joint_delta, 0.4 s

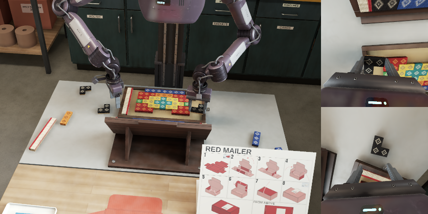R joints -5 61 -48 113 -48 -46 168, 225 -252 52, 0 0 -100, -88 -48 0, 72. L joints -11 31 -29 107 -68 -68 95, 260 151 61, 0 0 -100, -15 -99 0, 59. Torso joints 930. Base. Camera 1594 49 1204, -76 -4 -65, -8 100 2

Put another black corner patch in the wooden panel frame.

R337472696464514521545500 L513472454468591480526496 B500500500
